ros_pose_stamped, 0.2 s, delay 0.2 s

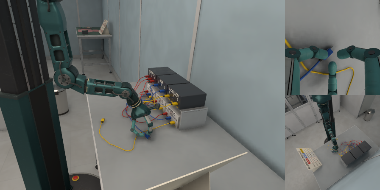R 455 56 21, 42 -43 -80, -34 -89 30, 22, tips 0 -20 136, 17 10 137, -17 10 137. Base. Camera 590 -701 596, -19 88 -42, 97 23 3
pose: {position: {x: 0.4547, y: 0.0564, z: 0.0209}, orientation: {x: 0.940, y: -0.130, z: 0.249, w: 0.192}}
gripper: {position: 0.0223}
thumb: {thumb_x: 0.0000, thumb_y: -0.0195, thumb_z: 0.1363}
index: {index_x: 0.0168, index_y: 0.0097, index_z: 0.1367}
middle: {middle_x: -0.0169, middle_y: 0.0098, middle_z: 0.1367}
base: {forward: 0.0000, left: 0.0000, turn_left: 0.000}

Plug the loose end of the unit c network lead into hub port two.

pose: {position: {x: 0.4620, y: 0.0630, z: 0.0178}, orientation: {x: 0.940, y: -0.130, z: 0.249, w: 0.192}}
gripper: {position: 0.0234}
thumb: {thumb_x: 0.0000, thumb_y: -0.0208, thumb_z: 0.1378}
index: {index_x: 0.0171, index_y: 0.0097, index_z: 0.1369}
middle: {middle_x: -0.0172, middle_y: 0.0098, middle_z: 0.1369}
